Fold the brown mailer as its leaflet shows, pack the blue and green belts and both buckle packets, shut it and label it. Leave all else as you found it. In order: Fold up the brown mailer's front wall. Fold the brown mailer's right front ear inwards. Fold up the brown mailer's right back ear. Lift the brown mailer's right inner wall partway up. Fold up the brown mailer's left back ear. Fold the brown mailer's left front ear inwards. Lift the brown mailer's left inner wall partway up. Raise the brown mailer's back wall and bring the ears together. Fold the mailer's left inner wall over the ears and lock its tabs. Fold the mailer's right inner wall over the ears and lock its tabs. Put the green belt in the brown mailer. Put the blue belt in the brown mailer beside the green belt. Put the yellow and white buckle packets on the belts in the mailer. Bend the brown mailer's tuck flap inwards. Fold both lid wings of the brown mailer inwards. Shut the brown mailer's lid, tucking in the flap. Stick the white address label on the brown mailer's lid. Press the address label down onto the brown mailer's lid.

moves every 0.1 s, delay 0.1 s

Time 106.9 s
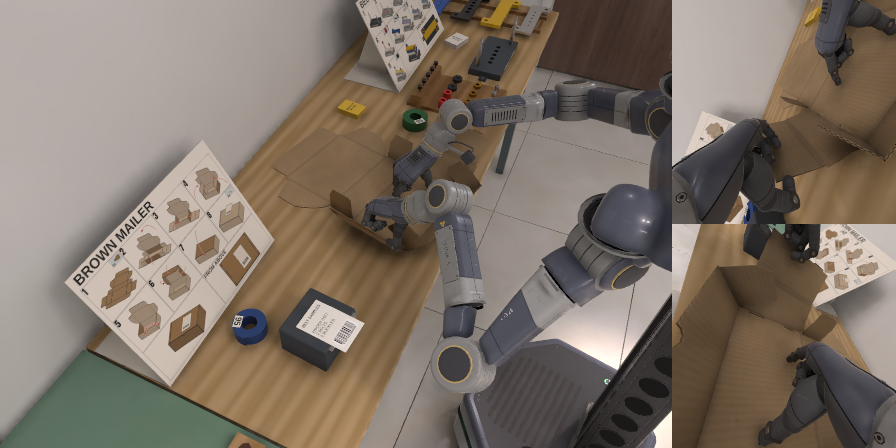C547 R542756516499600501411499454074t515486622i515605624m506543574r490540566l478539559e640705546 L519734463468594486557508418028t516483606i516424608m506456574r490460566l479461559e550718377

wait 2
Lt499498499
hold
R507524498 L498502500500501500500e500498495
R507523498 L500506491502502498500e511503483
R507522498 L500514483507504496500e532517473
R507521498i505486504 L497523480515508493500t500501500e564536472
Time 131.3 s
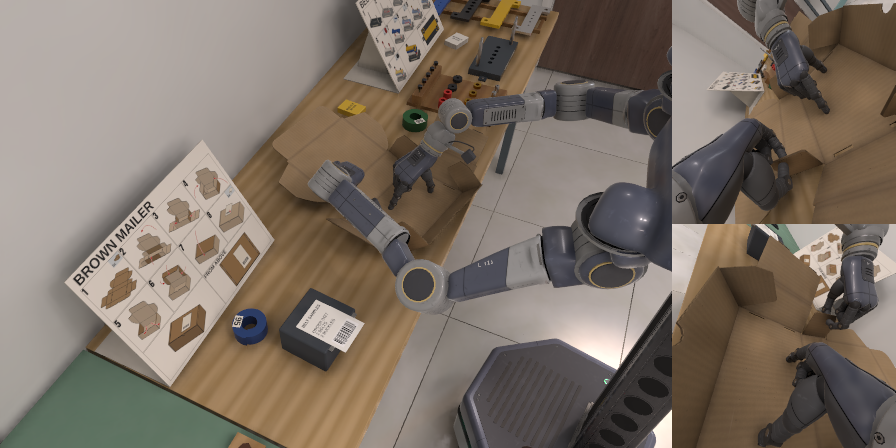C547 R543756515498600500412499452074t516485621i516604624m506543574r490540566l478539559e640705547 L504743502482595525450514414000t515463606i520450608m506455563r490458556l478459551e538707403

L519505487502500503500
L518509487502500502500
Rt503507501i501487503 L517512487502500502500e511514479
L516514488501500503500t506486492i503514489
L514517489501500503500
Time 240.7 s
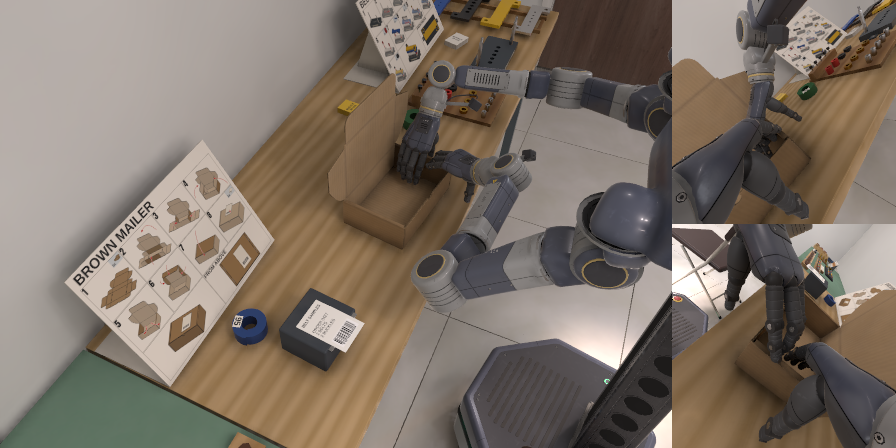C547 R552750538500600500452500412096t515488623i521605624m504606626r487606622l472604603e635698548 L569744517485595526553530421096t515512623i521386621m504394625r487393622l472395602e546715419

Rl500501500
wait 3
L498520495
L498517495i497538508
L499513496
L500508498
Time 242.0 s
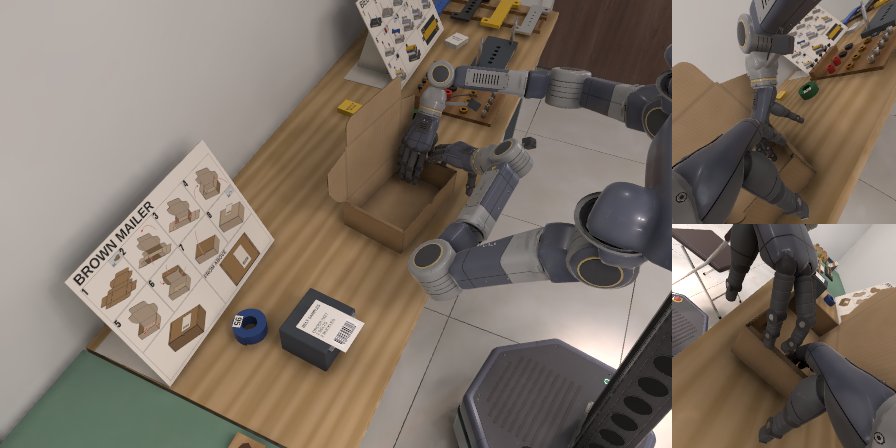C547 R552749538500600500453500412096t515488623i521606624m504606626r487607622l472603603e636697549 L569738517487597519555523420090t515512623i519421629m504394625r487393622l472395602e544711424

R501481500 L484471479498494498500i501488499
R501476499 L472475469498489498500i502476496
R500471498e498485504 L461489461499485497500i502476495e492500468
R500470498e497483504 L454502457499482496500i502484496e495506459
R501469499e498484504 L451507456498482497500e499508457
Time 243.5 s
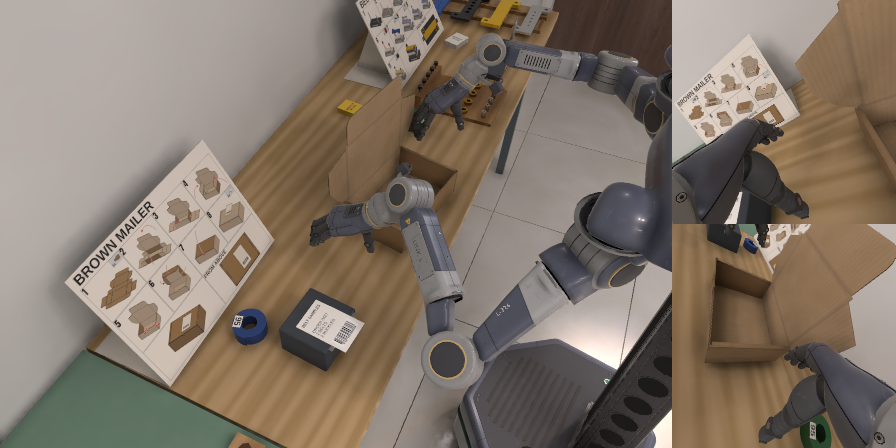C547 R563733554500600500403500477096t515488623i521606624m504606626r487607622l473603603e663693557 L498731455493600506596508473096t515512623i521394624m504394625r487393622l472395602e545710374

R487494549500527500500 L450500458499488499500e499491490
R482491557500522500500 L449499458499488498500e496489494
R480492558500518500500 L449498459499487498500e492487500
R482502550501514501500 L448495461499483498500e486482508
R487515538501510501500 L449494464499479497500e482478515
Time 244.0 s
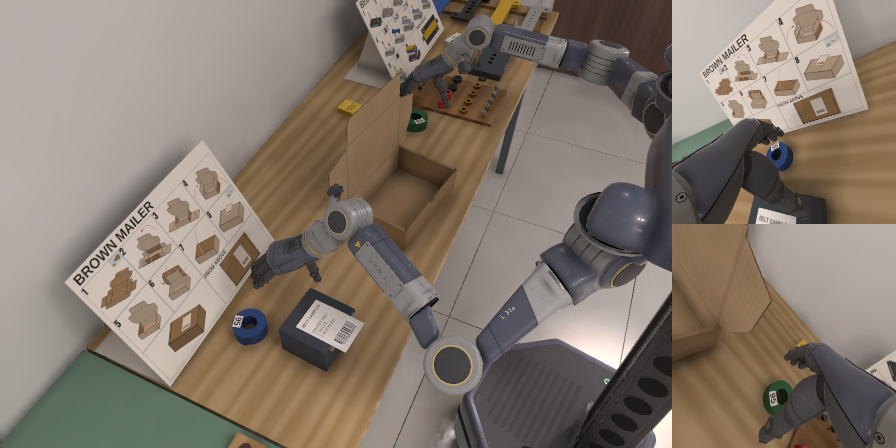C547 R554730585500600499403500522096t515488623i521606624m504606626r487607622l473603603e653686558 L466730430497600502600503501096t515512623i521394624m504394625r487393622l472395602e542702370

R494524521 L455503471499480498500e483482520
R499526506501501500500 L465515478499484498500
R501516500 L482523488499491499500
R502505499500500500500 L496525497
L501516500499499501500
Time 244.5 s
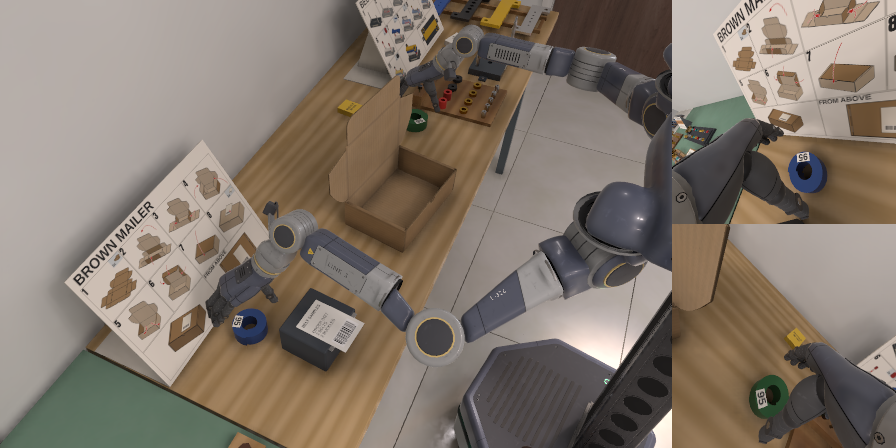C547 R552740591500600500404500527096t515488623i521606624m504606626r487607622l473603603e650690556 L450739420501600500597499525096t515512623i521394624m504394625r487393622l472395602e538699378

hold
L502500501
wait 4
L502499500
hold
hold
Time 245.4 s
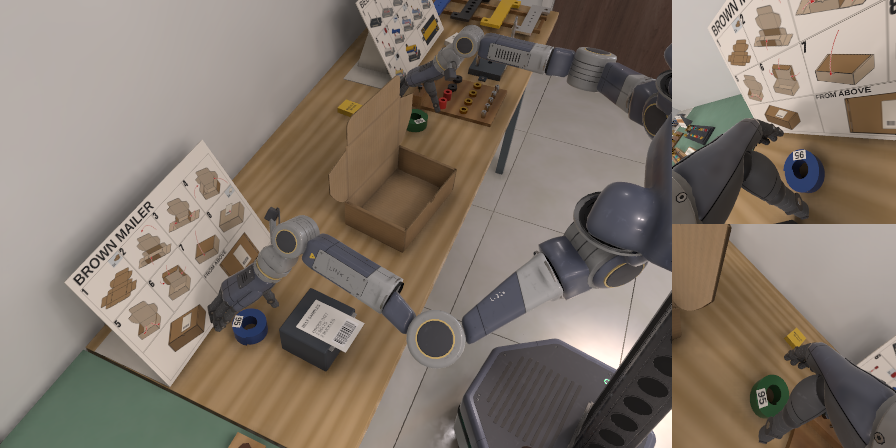C547 R552740591500600500404500527096t515488623i521606624m504606626r487607622l473603603e650690556 L451740420500600500597500525096t515512623i521394624m504394625r487393622l472395602e538700378

R501506502500504500500
R501514505500508500500
R501522504500506500500
R500526501
R501525499
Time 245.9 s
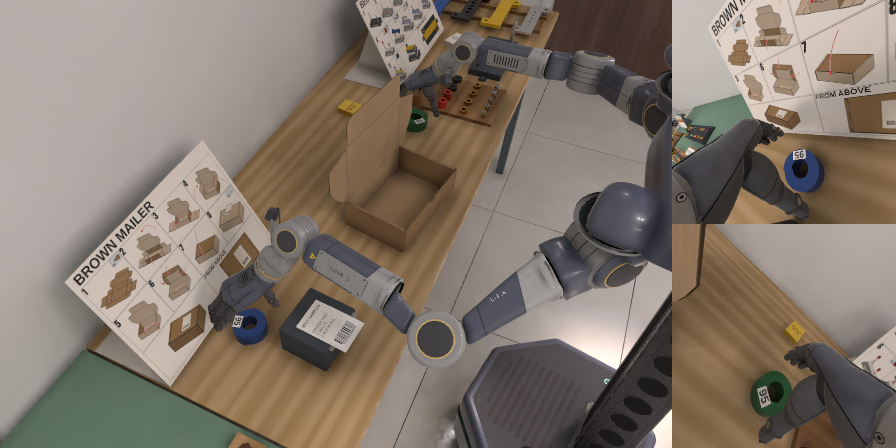C547 R552747592500600500406501534096t515488623i521606624m504606626r487607622l473603603e649694554 L451740420500600500597500525096t515512623i521394624m504394625r487393622l472395602e538700378

R501520499
R502512499
hold
hold
R501499500
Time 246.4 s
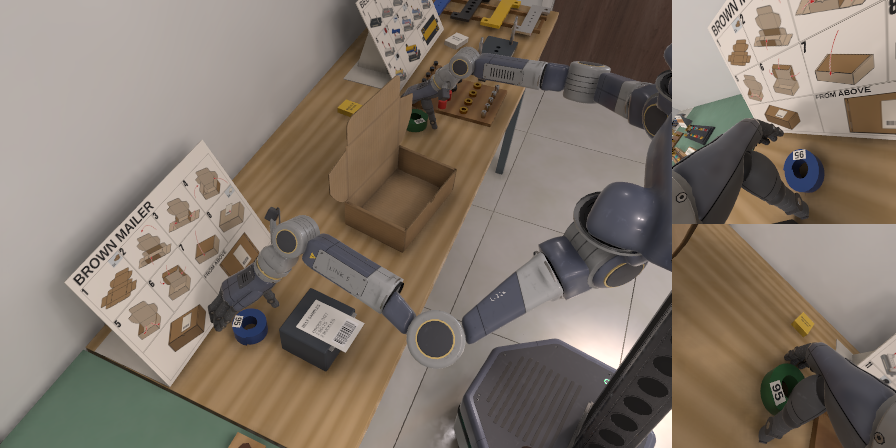C547 R552755592500600500406500534096t515488623i521606624m504606626r487607622l473603603e648697553 L451740420500600500597500525096t515512623i521394624m504394625r487393622l472395602e538700378

hold
Rt500504501i500492501m500496499r500496500l500496502
Rt500512502i500483502m500488500r500488500l500490505
Rt500513501i500485501m500488500l500490505
Rt500513500i500487500m500487500r500489500l500489503
Rt500510500i500496500m500488500r500489500l500496502
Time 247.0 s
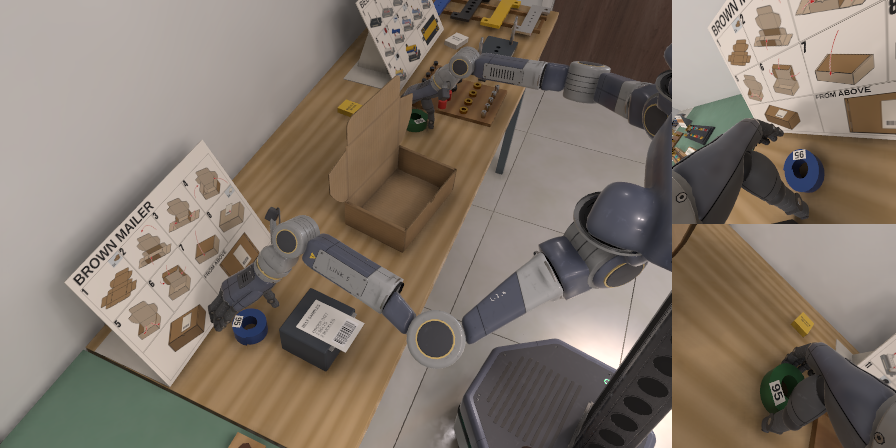C547 R552755592500600500406500534075t516501625i521589625m504593625r488594622l473591609e648697553 L451740420500600500597500525096t515512623i521394624m504394625r487393622l472395602e538700378

Rt499505500i500495500m500494500r500490500l500495501
Rt499500500i499500500m500499500r500496500
Rt500510500i500496500m500499500r500496500l500496500
Rt501519500i500492500m500497500
Rt502525498i500488499m500494499
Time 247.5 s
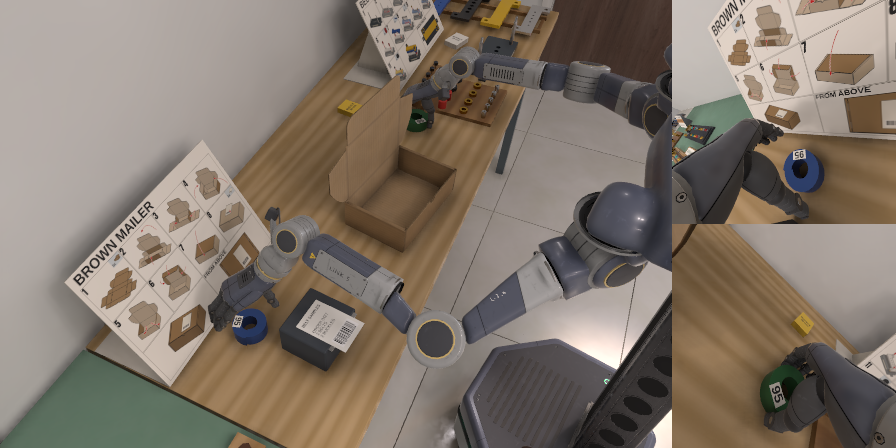C547 R552755592500600500406500534068t515505624i521587625m504589625r488584622l473585609e648697553 L451740420500600500597500525096t515512623i521394624m504394625r487393622l472395602e538700378

Rt501523498m500493499r500497500
Ri499487499m500492499
hold
hold
R501484499t500522498
R501468498e504484506
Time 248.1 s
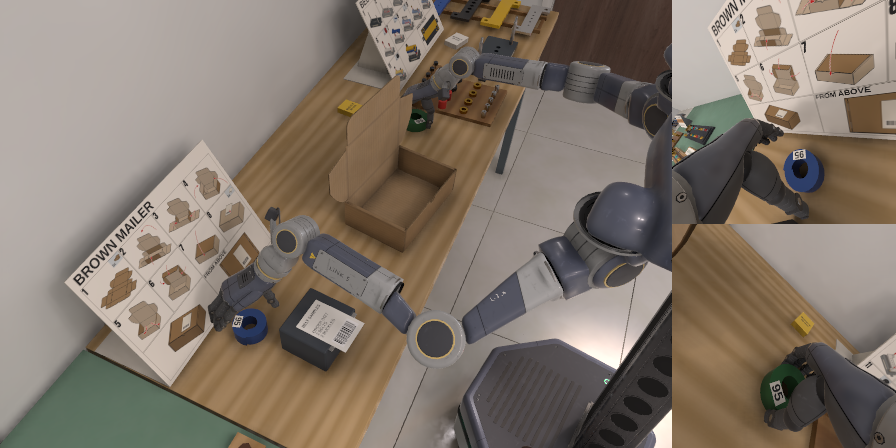C547 R552753592500600500406501534066t516506625i521587625m504589625r487584622l473585609e648696554 L451740420500600500597500525096t515512623i521394624m504394625r487393622l472395602e538700378

R503455494e508477509
R507451485500501500500
R514464467500502500500
R521481450500502500500
R525492441500503500500e530500503
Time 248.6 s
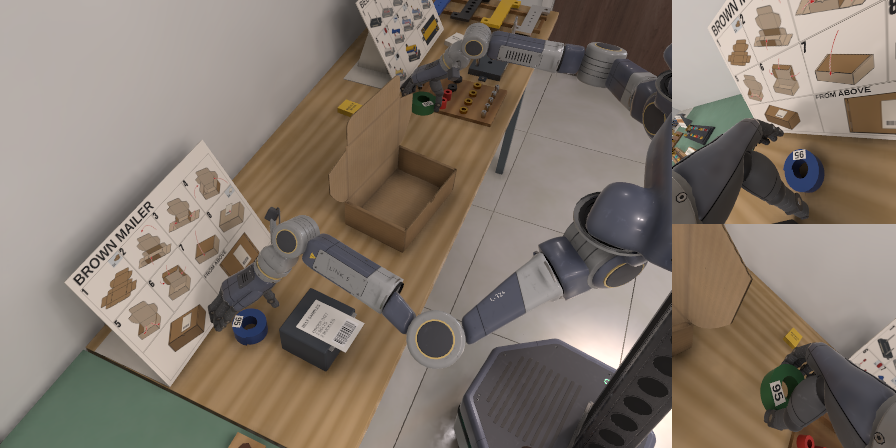C547 R557733578500600500407500536066t516507625i521587625m504589625r487584622l473585609e660688558 L451740420500600500597500525096t515512623i521394624m504394625r487393622l472395602e538700378

R524496437499503500500e524501501
R515497434499503500500e507503499
R503497433499504500500t499522498r501497499e488502499
R485497436499506499500e464499498
R470496441500507499500e444497494 L501500500
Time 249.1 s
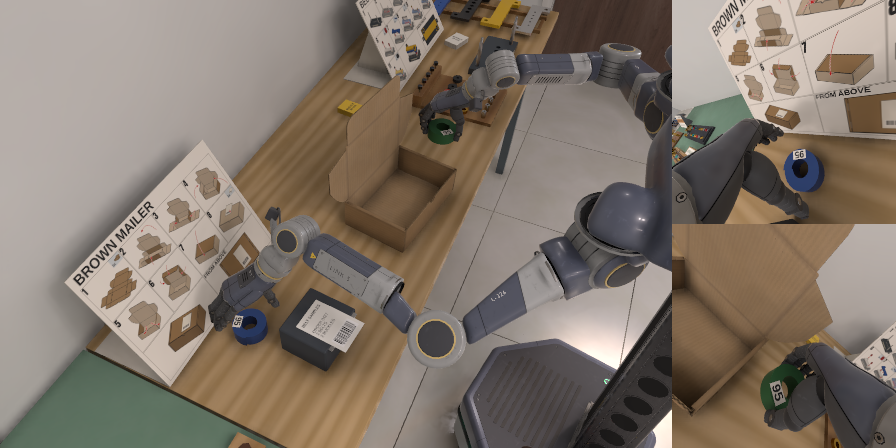C547 R563731547500600500410500543066t516506625i521587625m504589625r487584622l473585609e664689558 L451740420500600500597500525096t515512623i521394624m504394625r487393622l472395602e538700378

R460495445500507500500e434495487
R457495449500507500500e434494481
R466501458500507500500e445496478
R478510469500507500500e462502480
R490524484499505501500e483512487
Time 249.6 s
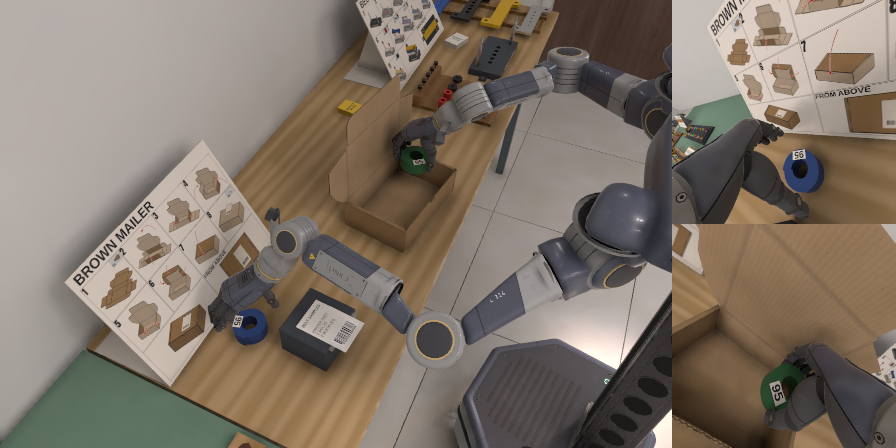C547 R542732518501600500417500556066t516506625i521587625m504589625r488584621l473585609e629687548 L450740420500600500597500525096t515512623i521394624m504394625r487393622l472395602e538700378

R498537496e498520493
R501539501e503520495
R502535500e502517495
R502527500
R501519500
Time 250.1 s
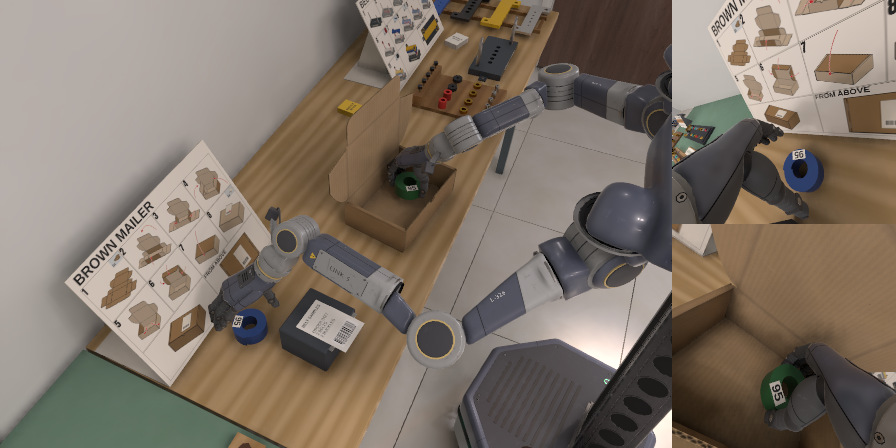C547 R541750517500600500418500557066t516506625i521587625m504589625r488584621l473585609e629695546 L451740421500600500597500525096t515512623i521394624m504394625r487393622l472395602e538700378

R501510500
hold
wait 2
Rt498522498m501492499r500497500
hold
R502499501
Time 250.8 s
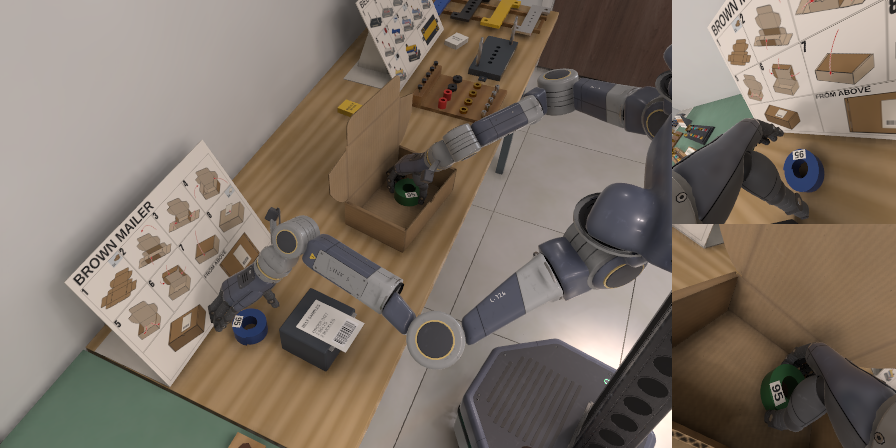C547 R541754517500600499418500557066t515506624i521587625m504589625r487584621l473585609e630698545 L451740420500600500597500525096t515512623i521394624m504394625r487393622l472395602e538700378

R502498502
hold
hold
hold
R501500500t500512500i500493500m500496500r500498500 L502509500500503500500t500489501i500507501m500508500r500508500l500505503
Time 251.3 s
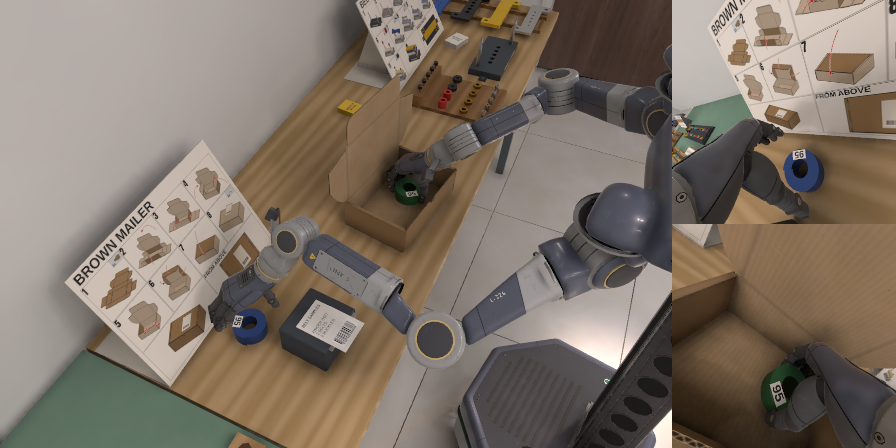C547 R541754518500600500418500557066t514506624i521586625m504589625r487584621l473585609e630698545 L451740420500600500597500525096t515512623i521394624m504394625r487393622l472395602e538700378

Rt500501500i500499500m500499500r500499500 L503519501500505500500t500484501i500512501m500512500r500512500l500509505
Rt500499500i500501500m500501500r500501500l500502500 L503523500500505500500t500485501i500514501m500512500r500511500l500509505
R502497500t500498500i500503500m500503500r500503500 L502523500500504501500t500488500i500512500m500512500r500511500l501510504e505508499
R502485500t500497500i500504500m500504500r500505500 L502521500500503501500t500495500i500511500m500512500r500511500l501511503
R501470500t500494500i500508500m500507500r500511500l500509498 L502518500t500499500i500504500m500505500r500510500l500505502
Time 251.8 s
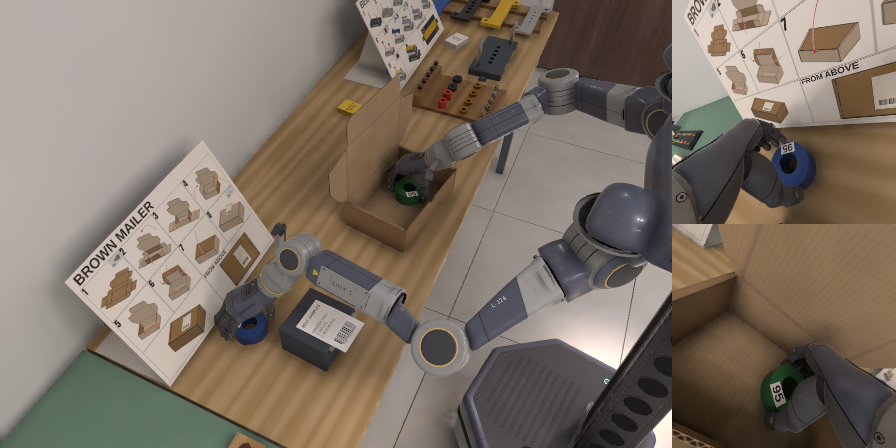C547 R541751517500600500418500557073t514503624i521589625m504591625r487587621l473587609e630697546 L451752420500600500598500518069t515495624i521411625m504410625r487411622l473412609e541705377

R501457501t500492500i500509500m500507500r500512500l500512496e495479505 L502511500t500494500i500501500m500499500r500504500l499501500
R505450503t501494500e498474508 L502504501t501483499i499504500m500499500
R518453513500498500500m500502500l500504498e514477515 Lt501475498i499509500m500502500
R533460523500495500500l499503499e533483521 Lt502476498i499512500m500506499
R543467532500493500500e549489523 Li500515500m501509499r500502500l500502500
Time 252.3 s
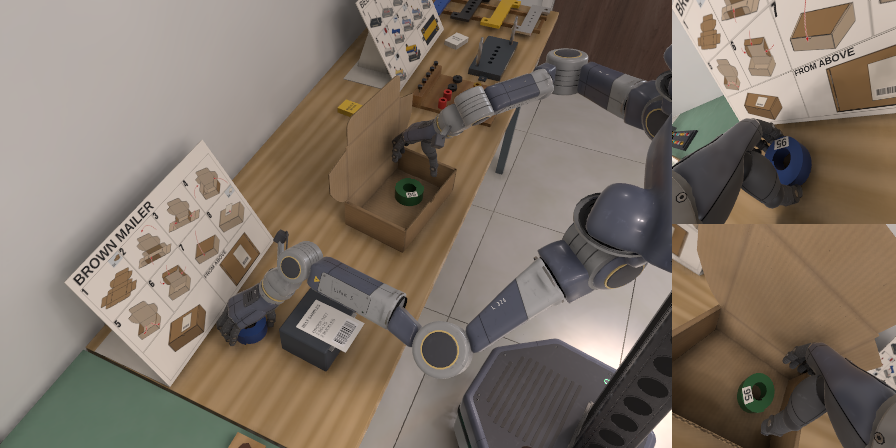C547 R548727523500600500416500554088t515495624i522598625m504598625r487599621l473596606e637686553 L451755421500600500598500517067t515491624i521409625m503410625r487415622l472413609e541707378

R549473536500492500500t500501500e559493520 Li500516500
R551476537500491499500e564495515
R550477537500491499500e563495508 Lt501478498
R548478535500492500500e559498501
R544480532500493500500e554498497
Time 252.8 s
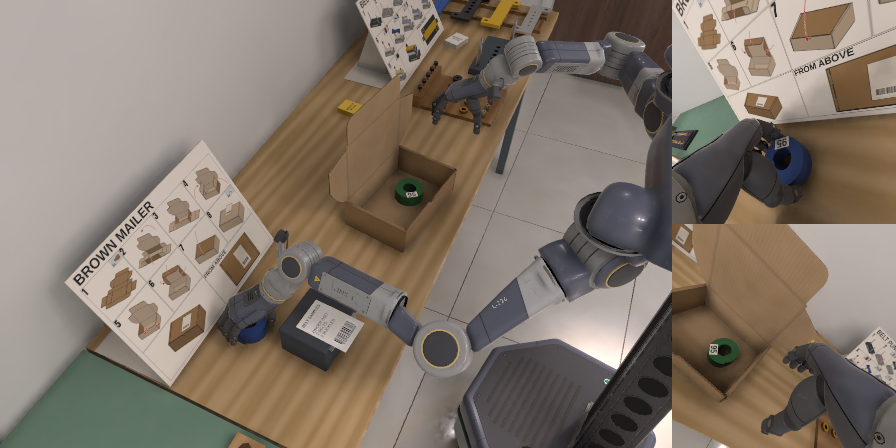C547 R575714543499600500408499540087t515496624i522598625m504598625r487599621l472599605e671683559 L451755421500600500598500517067t515491624i522410625m504410625r487417622l473415610e541706378

R535484525500494499500e538499495
R524488517500496499500e526501496
R513494509
hold
R500499500500500500500
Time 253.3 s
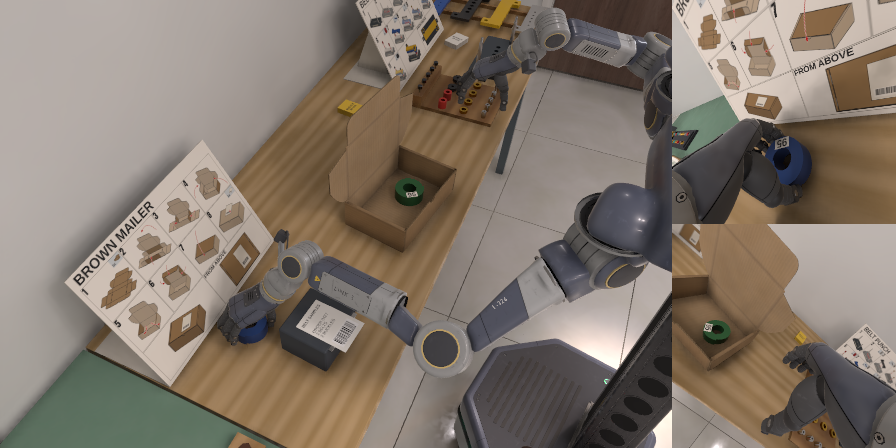C547 R586709551500600500406500534087t515496624i522598625m504598625r487599621l472599605e684683557 L452755421500600500598500517067t515492624i522410625m504410625r487417622l473415610e541707378

hold
L501497499
L501485499t502477498i499515500
L501470500
R502500500 L505457503e493482496
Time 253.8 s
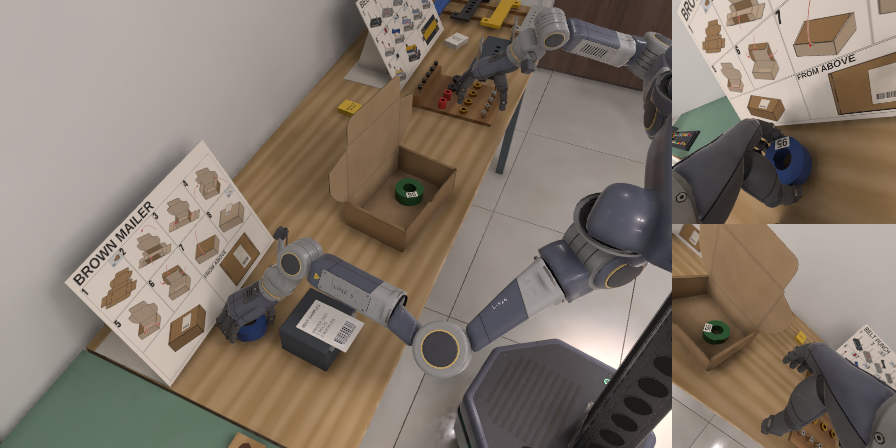C547 R586709551500600500406500534087t515496624i522598625m504598625r487599621l472599605e684683557 L451749421500600500598500517066t515491624i522410625m504410625r487417622l473415610e541705377

L511452509500502500500e493481495
L526463521500506500500e497491496
L540478534500510500500e502503498
L548490542500511500500e504508501
L550495544500512499500e502508504
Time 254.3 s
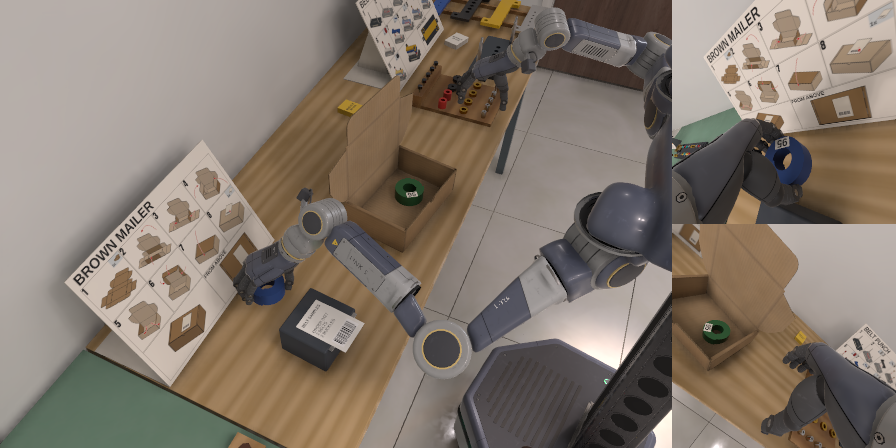C547 R586709551500600500406500534087t515496624i522598625m504598625r487599621l472599605e684683557 L467732434499600500600501505066t515491625i522410625m504410625r487417622l473415610e540702374

L550498545500512499500e501508508
L550499545500512500500e499507512
L550499546500513500500e497505516
L549499546500513499500e495504520
R501499499 L549499546500513499500t503477498e494503524
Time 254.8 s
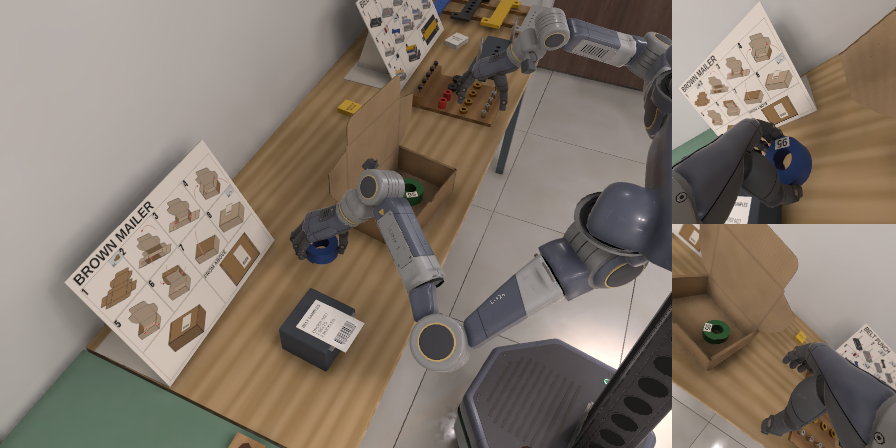C547 R586709551500600500406500534087t515496624i522598625m504598625r487599621l472599605e684683557 L495732459499600500598501481066t515491625i522410625m504410625r487417622l473415610e540705381

L549499545500513499500e494501527
L548498546501513499500e494499531
L546496547501513500500e494497535
L542493549500514500500e493493540
L538492551500514500500e494490543
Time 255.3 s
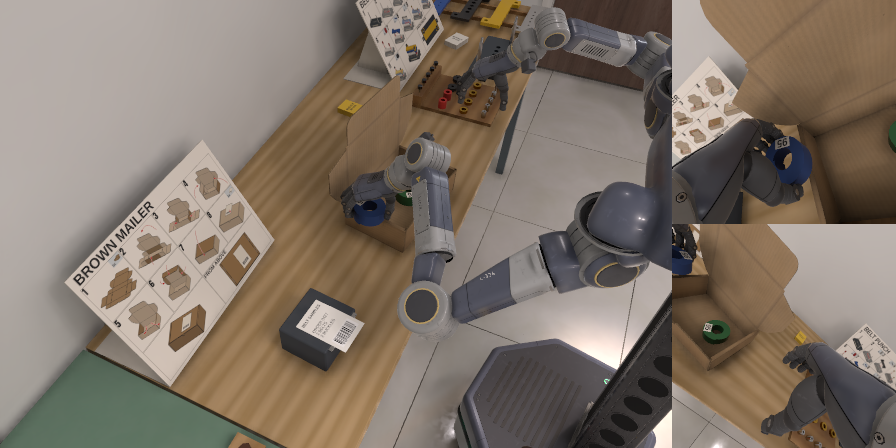C547 R586709551500600500406500534087t515496624i522598625m504598625r487599621l472599605e684683557 L520730485500600500590500457066t516491625i522410625m504410625r487417622l473415610e536704400

L531501547500513500500e499495538
L524515538501511500500t501478497e505503529
L513530521501506500500e507511511
L504539506501502500500e509517498
L500539499e509518493
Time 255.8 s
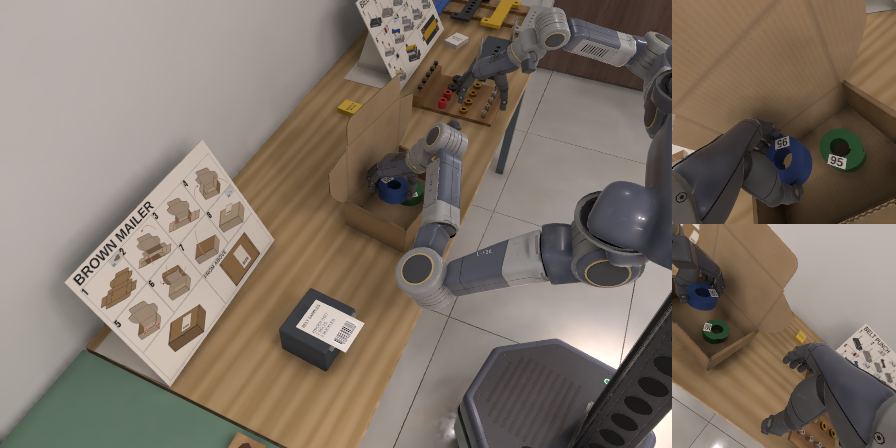C547 R586709551500600500406500534087t515496624i522598625m504598625r487599621l472599605e684683557 L531741503500600500582500443066t516491625i522410625m504410625r487417622l473415610e538707411

L500533498
L500525498500500500500
L500518499
L500508499t500478498
hold
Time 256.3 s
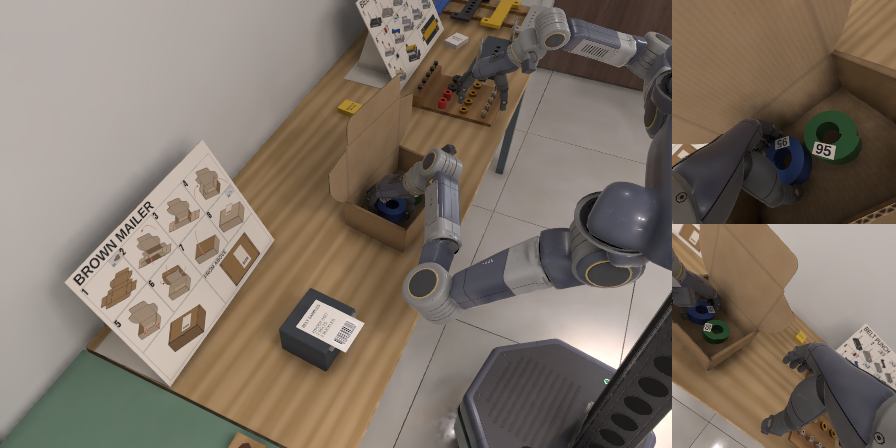C547 R586709551500600500406500534087t515496624i522598625m504598625r487599621l472599605e684683557 L531754502500600500582500443066t516491625i522410625m504410625r487417622l473415610e542713409

L501499499
hold
Lt500483499i499511500m500506500
Lt500494500i500504500m500502500
Lt500501500i500499500m500499500r500499500l500499500
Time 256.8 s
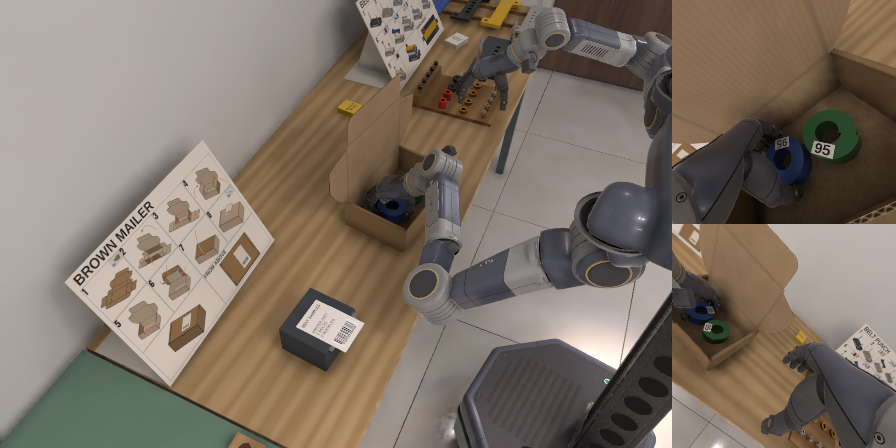C547 R586709551500600500406500534087t515496624i522598625m504598625r487599621l472599605e684683557 L531754502500600500582500443067t515492625i521410625m504410625r487417622l473415610e542713409

Lt501502500i500498500m500498500r500497500l500497500
Lt501503500i500497500m500497500r500496500l500496500
Lt500504500i500496500m500496500r500495500l501498500
Lt500512500i500492501m500490500r500486500l500489496
Li500494500m500494500l500491496
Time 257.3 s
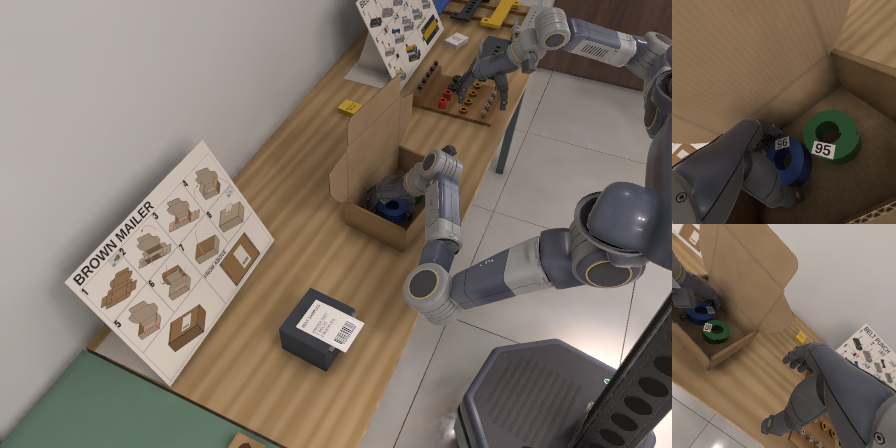C547 R586709551500600500406500534087t515496624i522598625m504598625r487599621l472599605e684683557 L531754502500600500582500443080t515499625i522403626m504404625r487409622l473410609e542713409

Lt500507500l499491496
hold
Li499496498
Li499494497
L500498499i500496498
L500487499i500498499
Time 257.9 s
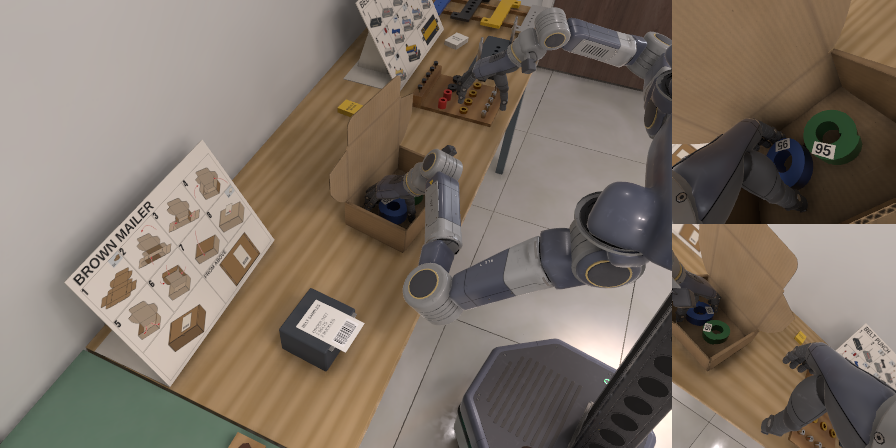C547 R586709551500600500406500534087t515496624i522598625m504598625r487599621l472599605e684683557 L531754502500600500582500443089t515506625i521402627m504401625r487400622l473403606e542712409

L500473499
L501461498e490482506
L502454496500501500500e488478505
L502455483500504500500e489482491
L503461468500508500500e492489474
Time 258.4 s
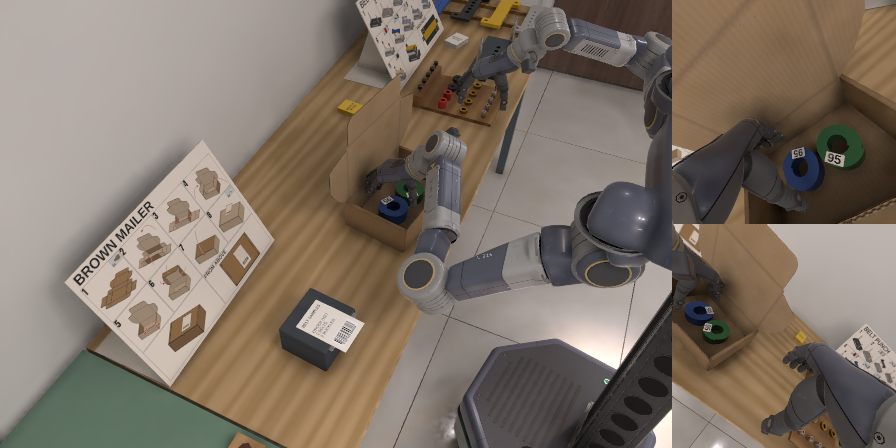C547 R586709551500600500406500534087t515496624i522598625m504598625r487599621l472599605e684683557 L531736501500600500581501442088t515506625i521405627m504401625r487400622l473403606e537704409

L504471453500512500500e497497456
L505480443500514500500e504503444
L506484439500515499500e511505439
L507484439499516499500
L507484440499516500500
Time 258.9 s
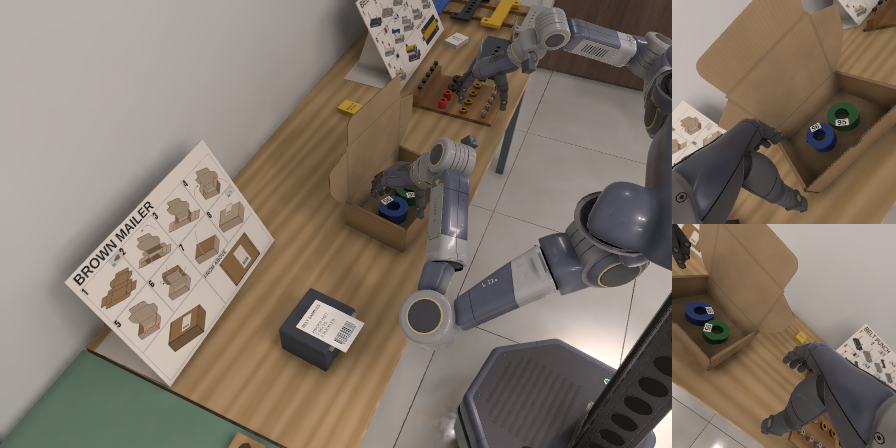C547 R586709551500600500406500534087t515496624i522598625m504598625r487599621l472599605e684683557 L534722473500600501565501424088t515506625i521405627m504401625r487400622l473403606e540705379

L506484440499516500500
L506484439499515500500
L506485440500515499500
L506485444500515499500e536503462
L505486450499513500500
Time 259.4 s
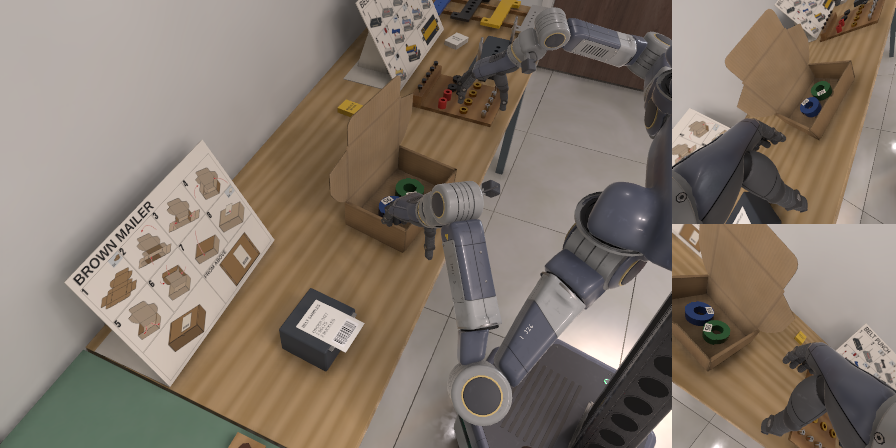C547 R586709551500600500406500534087t515496624i522598625m504598625r487599621l472599605e684683557 L537713441500600501540501408088t515506625i520405627m504401625r487400622l473403606e559708353

L504489460499510500500
L503493472500507499500
L501496485500504499500
hold
hold
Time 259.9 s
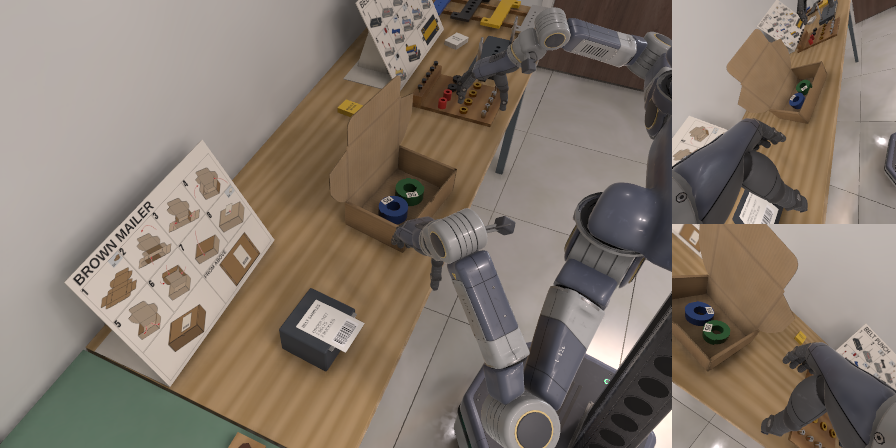C547 R586709551500600500406500534087t515496624i522598625m504598625r487599621l472599605e684683557 L538709425500600501526501403088t515506625i520405627m504401625r487400622l473402606e566709347

hold
hold
hold
L501500499
L500500499
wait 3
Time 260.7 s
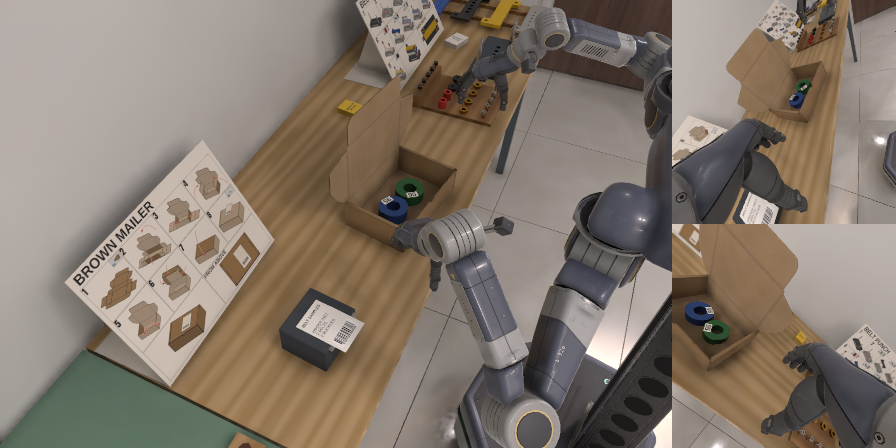C547 R586709551500600500406500534087t515496624i522598625m504598625r487599621l472599605e684683557 L538709425500600500526500403088t515506625i520405627m504401625r487400622l472402606e566709347

B500498500
B501494501
B503488502
B506481503
B507474504
B509468505
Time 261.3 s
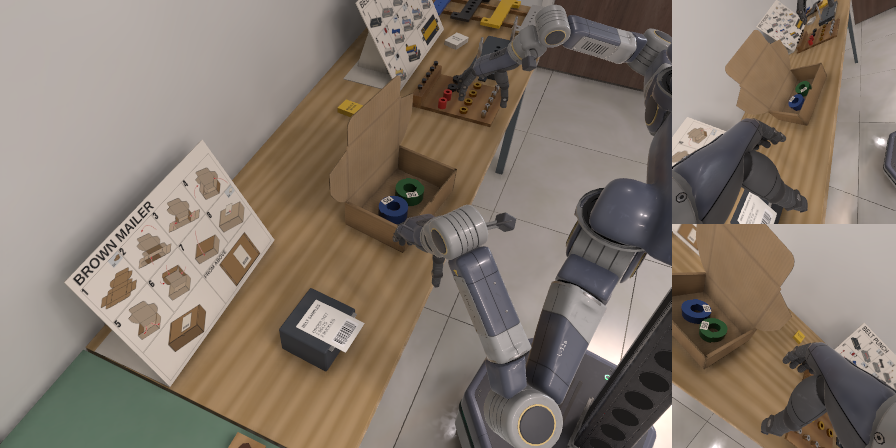C547 R588708556500600500406500534087t515496624i522598625m504598625r487599621l472599605e686683565 L540709430500600501527501404088t515506625i520405627m504401625r487400622l472402606e570709354

B510462506
B512457507
B513453507
B514448508
B515444509
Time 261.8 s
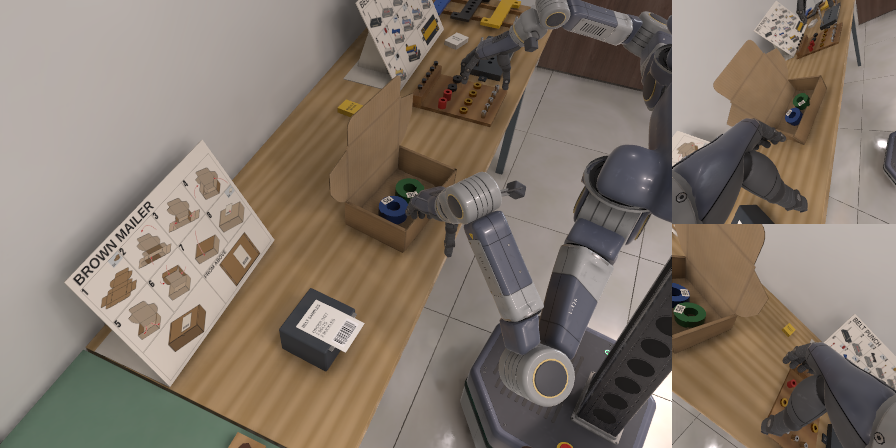C547 R593709577500600500405500531087t515496624i522598625m504598625r487599621l472599605e691683590 L549709450500600500529500404088t515506625i521405627m504401625r487400622l472402606e581709376

B516441509
B517438509
B518435510
B518433511
B518432510
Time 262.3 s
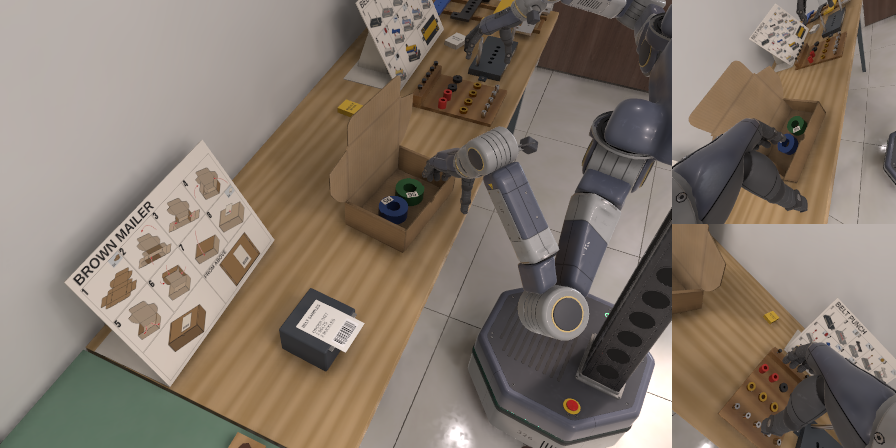C547 R600709608500600500404500528087t515496624i522598625m504598625r487599621l472599605e698683625 L561709480500600500533500405088t515506625i521405627m504401625r487400622l472402606e596709408

B519431510
B519432511
B519433511
B518434510
B518435510
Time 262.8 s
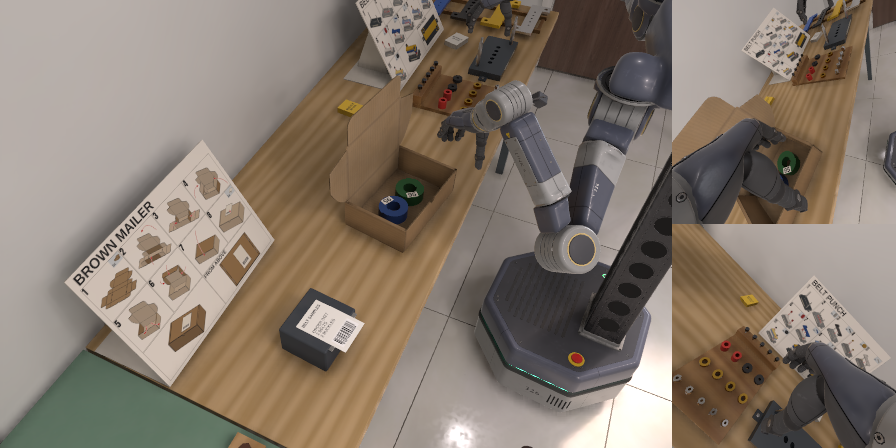C547 R606709640500600500403500524087t515496624i522598625m504598625r487599621l472599605e703683656 L572709510500600500536500407088t515506625i521405627m504401625r487400622l472402606e608709435

B517438510
B516441509
B515445508
B514449508
B512454507
